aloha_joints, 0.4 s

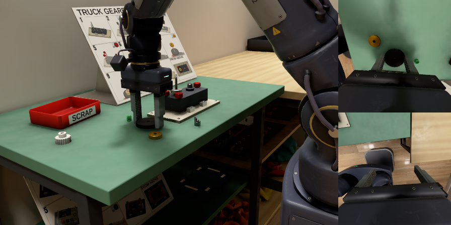R joints -16 -18 -4 108 -21 94 12, 266 -276 217, 0 0 -100, 0 -100 0, 110. L joints -1 30 11 99 -30 59 -61, 465 177 16, 0 0 -100, 100 3 0, 53. Torso joints 395. Camera -22 703 263, 60 -74 -31, -78 -62 -3
[-0.011, 0.518, 0.186, 1.737, -0.516, 1.023, -1.064, 0.49, -0.280, -0.311, -0.067, 1.881, -0.363, 1.645, 0.204, 1.00, 0.395]

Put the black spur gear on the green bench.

[-0.009, 0.524, 0.183, 1.739, -0.520, 1.014, -1.062, 0.58, -0.280, -0.311, -0.067, 1.881, -0.363, 1.646, 0.204, 1.00, 0.395]
